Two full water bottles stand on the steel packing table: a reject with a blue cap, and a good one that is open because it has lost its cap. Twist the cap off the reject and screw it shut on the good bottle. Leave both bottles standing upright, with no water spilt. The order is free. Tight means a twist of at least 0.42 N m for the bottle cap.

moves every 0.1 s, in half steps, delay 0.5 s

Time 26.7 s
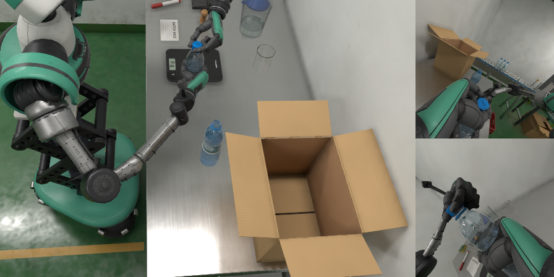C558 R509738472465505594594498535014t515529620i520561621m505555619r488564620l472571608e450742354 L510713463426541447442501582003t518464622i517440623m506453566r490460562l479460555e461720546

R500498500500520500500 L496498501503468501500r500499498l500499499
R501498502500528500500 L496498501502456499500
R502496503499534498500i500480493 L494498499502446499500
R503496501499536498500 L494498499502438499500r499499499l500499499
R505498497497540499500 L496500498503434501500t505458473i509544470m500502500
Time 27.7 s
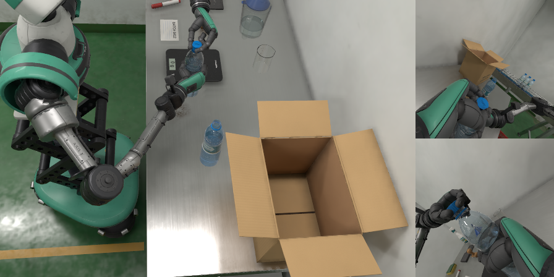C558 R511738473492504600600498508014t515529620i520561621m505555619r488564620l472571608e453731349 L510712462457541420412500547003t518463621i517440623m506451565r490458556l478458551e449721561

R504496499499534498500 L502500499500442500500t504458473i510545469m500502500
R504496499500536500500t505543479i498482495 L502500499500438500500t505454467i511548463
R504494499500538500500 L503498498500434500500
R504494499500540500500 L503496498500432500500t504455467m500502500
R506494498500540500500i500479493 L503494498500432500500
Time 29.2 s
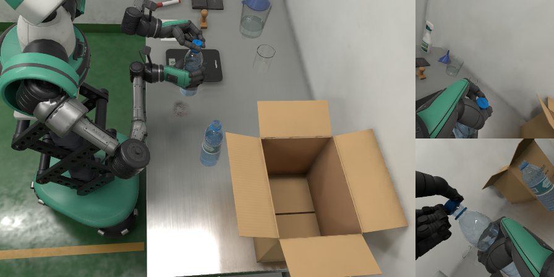C558 R519738470574506567567498426014t515529620i521561621m505555619r488564620l472571608e468738374 L514710461576540449444500417002t520462621i516440623m506452564r490457555l478458551e462711547

Ri499482495 L500498500t498468482i507537479
L500492500t498467482e502486499
L500486500e502474499
R499500498 L494476502e500464500
R499504496496502498500 L488468503t502465481i506534480m500502500e498454504
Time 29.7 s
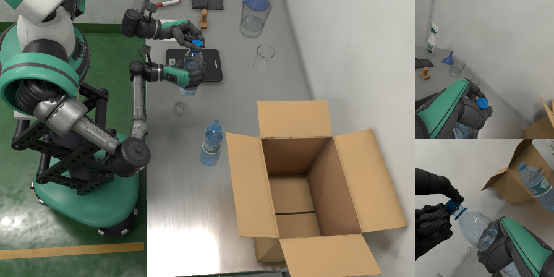C558 R519738470575505566566497425014t515529620i522561621m505555619r488564620l472571608e468738375 L514711462577541451446501416002t520463621i516440623m506452564r490457555l478458551e463710545

R498508482494506499500 L477474508e493452512
R495510467494512499500e487516487 L469486511e492458513
R489504440497522499500e467536479 L466494511498500501500e492462513
R483502417499532498500e447554475 L466498511e491464511
R480498401500540500500e436558476 L473498506e491468508
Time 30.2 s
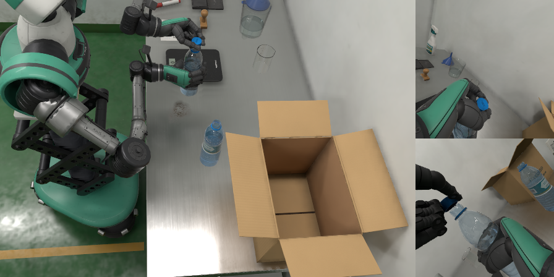C558 R519738469575505566566497425015t515529620i522562622m505555619r488564620l473572608e468738375 L514707462577541451446501416003t515465622i517442623m506452563r490457555l478458551e463706545

R480498398500542500500e431556479 L481498503e493476504
R480498398500542500500e430554482 L489500502t504464480m500502500e497486502
R481500400500540500500e430550484
R480500401501540502500e428546490
R480498401500542500500e426542494
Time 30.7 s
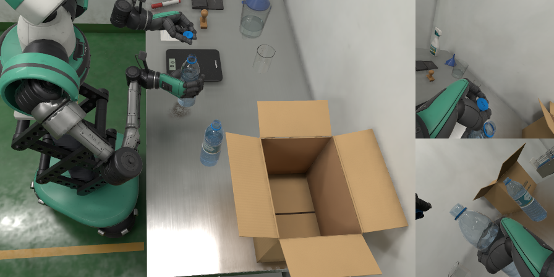C558 R517740455585505552552494415015t515529620i522562622m505555619r488564620l473572608e462744371 L507705464577541451446500416002t515465622i517443623m506452563r490457555l478458551e461695549

R477498400500542500500e425538499
R477500400500542500500e425536502 L498500501i506532481
R477500400502540499500e425536509
R478498402502540499500e425534517
R478500402501542502500e426532525
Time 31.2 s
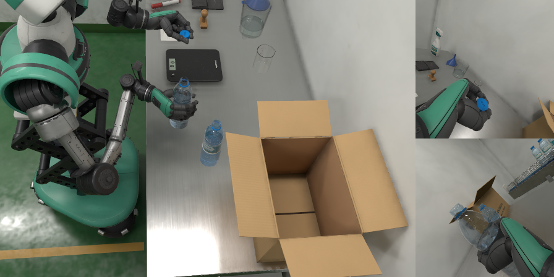C558 R513740428598506520520494402015t515529620i522562622m505555619r488564620l473572608e444757366 L505705465577541451446500416002t515465622i517443623m506453563r490457555l478458551e460692549

R478498402501542502500e430530535
R487508408500540500500t506543479i499480493e441528544
R501518418500538500500e459528554 Lt505463480m500502500
R517528443500530500500e478524558
R524536467501520502500i498482495l500495500e492520556
